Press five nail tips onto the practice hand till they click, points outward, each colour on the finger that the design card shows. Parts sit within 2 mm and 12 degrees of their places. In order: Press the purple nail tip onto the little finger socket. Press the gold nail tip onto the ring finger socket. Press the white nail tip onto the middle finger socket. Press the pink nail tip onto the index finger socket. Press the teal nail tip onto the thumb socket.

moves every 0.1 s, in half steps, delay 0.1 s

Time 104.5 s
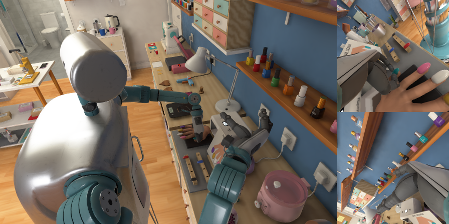C537 R543597370492486599599509509096t515488623i521606624m504606625e492662292 L519703457500600505481495598003t517466606i519442607m507455563e449640483

hold
hold
L498506499t501494498i501505498
L500502500t500500501i500501500
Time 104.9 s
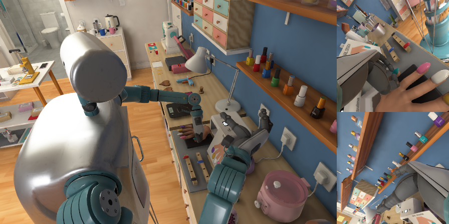C537 R543597370492486599599509509096t515488623i521606624m504606625e492662292 L519703457500600505481495598003t517466606i519442607m507454563e449640483

L500500500501500502500t500501500i500499500
L500498500t500502500i500498500
L501492496498500501500t500503500i500497500
L504484491493500498500t500503500i499495500m500501502
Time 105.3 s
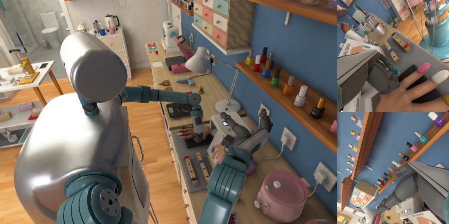C537 R543597370492486599599509509096t515488623i521606624m504606625e493662292 L519703457499600506481494598005t517468606i519441607m507454563e449640483

L505490486493500498500m500501505
L504500482494498500500m500500506
L503508487t501500500m500500506
L501512496m500500506
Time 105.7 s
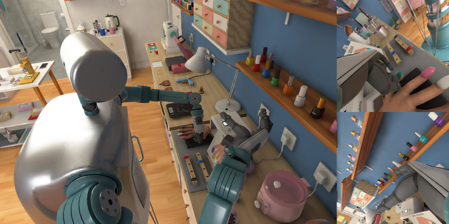C537 R543597370492486599599509509096t515488623i521606624m504606625e493662292 L519701454499600501480499598009t517470606i518437607m507455568e449641482

L498516501m500501505
L497518503
L497522503
L497524503t500502502
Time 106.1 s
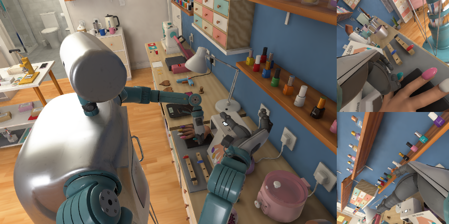C537 R543597370492486599599509509096t515488623i521606624m504606625e492662292 L520703454500600501480499598007t517468605i518436607m507456573e450641482

L496526501t500503503
L496530501t500504504
Lt500505506
Lt500506508
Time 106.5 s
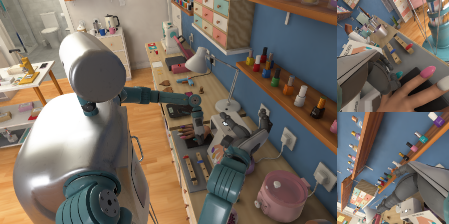C537 R543597370492486599599509509096t515488623i521606624m504606625e492662292 L520704454500600501480499598006t518467601i518436607m507456573e450642482

Lt499507509
Lt499508509
Lt499508509
Lt499509510
Lt499509510
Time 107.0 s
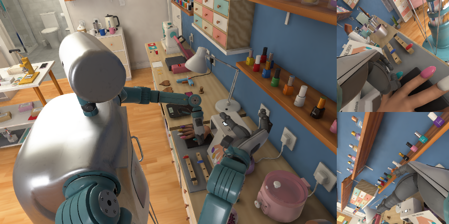C537 R543597370492486599599509509096t515488623i521606624m504606625e492662292 L520704454500600502480498598006t518467603i518436607m507456573e450642482

L496526501t499510510
L496518501t498511509
L498514501t498512509
L499510502
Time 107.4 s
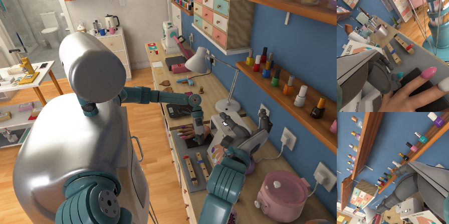C537 R543597370492486599599509509096t515488623i521606624m504606625e492662292 L520703454500600502480498598007t518469606i518436607m507456573e450641482

L499508504
L500510506
L500502506
L498486507t498510504
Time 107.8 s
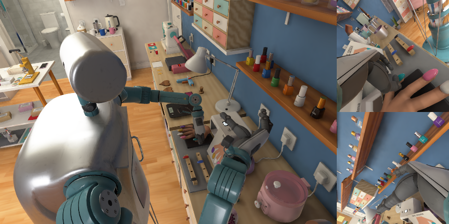C537 R543597370492486599599509509096t515488623i521606624m504606625e493662292 L520702453500600501480499598009t518470609i518436607m507456573e450641482

L496462507499502496500
L489432505501500489500t500499498
L479422508503500481500t501493495
L468430511503500472500t501492494
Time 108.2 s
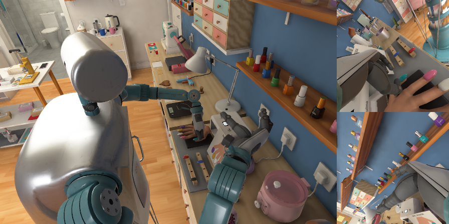C537 R544597371492486599599509509096t515488623i521606624m504606625e493662292 L519694455503600502480499598017t516479612i518436607m507456573e447637486

L462442514504500468500m500500501
L462448512506500467500
L467456509505502472500
L479468506503502479500
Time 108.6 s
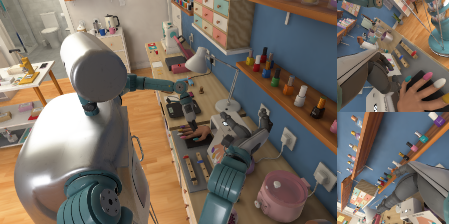C537 R543597370492486599599509509096t515488623i521606624m504606625e493662292 L512679457527596507480499598009t517471606i518436607m507456574e427621495

L488482503501500487500
hold
hold
L501500502
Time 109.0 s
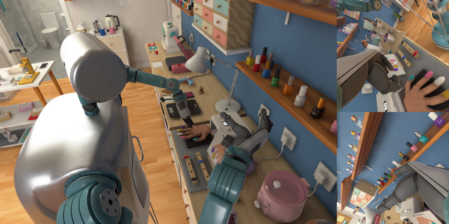C537 R543597370492486599599509509096t515488623i521606624m504606625e492662292 L510676458535593507480500598009t517470606i518436607m507456574e424615496

hold
hold
hold
hold
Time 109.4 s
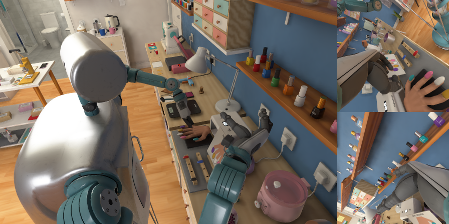C537 R543597370492486599599509509096t515488623i521606624m504606625e493662292 L510676458535594507480500598009t517470606i518436607m507456574e424615496

hold
hold
hold
hold
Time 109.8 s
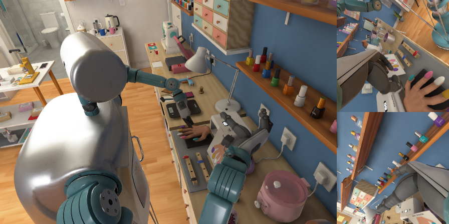C537 R543597370492486599599509509096t515488623i521606624m504606625e493662292 L510676458535594507480500598009t517470606i518436607m507456574e424615496

hold
